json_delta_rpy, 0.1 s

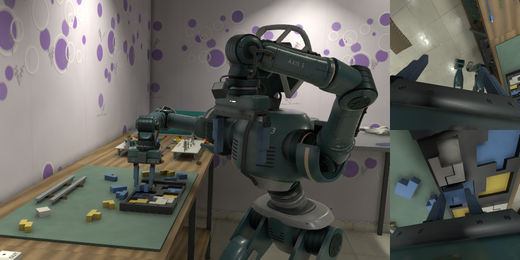R 314 -321 53, 11 10 -99, -65 76 0, 41. L 501 293 306, 0 0 -100, 0 -100 0, 110. Base. Camera 1152 890 499, -65 -74 -17, -75 66 3

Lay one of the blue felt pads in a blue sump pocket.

{"right": {"position": {"x": -0.4, "y": -0.5, "z": -1.4}, "grip": 0.34}}
